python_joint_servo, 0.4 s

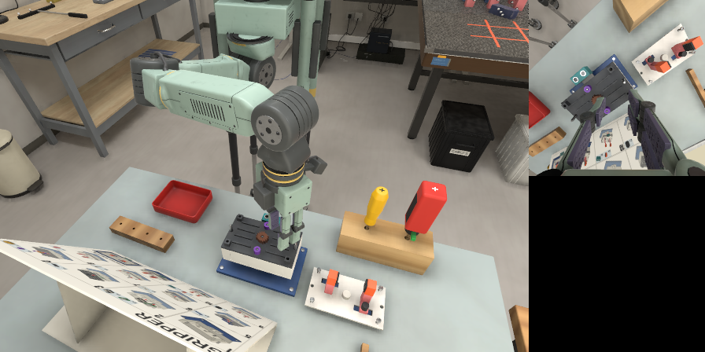R joints 22 107 -81 86 -73 99 -73, 725 216 157, 0 0 -100, 65 76 0, 36. Torso joints 602. Base. Camera 1063 290 631, -69 -21 -70, -28 96 -2
arm.servo_j([0.387, 1.874, -1.415, 1.509, -1.275, 1.734, -1.268])
arm.gripper.move(0.036)
torso.move(0.602)
base.move(0.000, 0.000, 0.000)

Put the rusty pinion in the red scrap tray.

arm.servo_j([0.496, 1.840, -1.380, 1.588, -1.288, 1.751, -1.538])
